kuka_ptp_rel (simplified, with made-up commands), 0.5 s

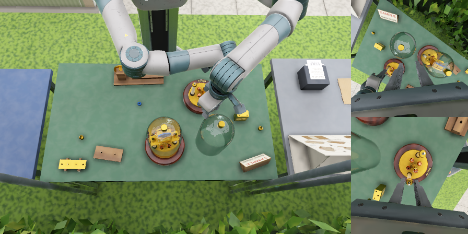R joints 86 -10 -91 85 -94 89 1, 491 205 151, -1 0 -100, -100 -7 1, 30. L joints 113 20 -103 75 112 -91 87, 690 109 359, 0 0 -100, 56 -83 0, 40. Torso joints 736. Base. Camera 987 -85 1189, -33 8 -94, 14 99 3

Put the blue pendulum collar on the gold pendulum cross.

R: PTP_REL {A1 5.10, A2 8.62, A3 4.77, A4 11.29, A5 5.41, A6 4.17, A7 3.91}
R: GRIP(61.7)
L: PTP_REL {A1 -0.02, A2 -0.12, A3 -0.01, A4 -0.15, A5 0.01, A6 -0.04, A7 -0.03}
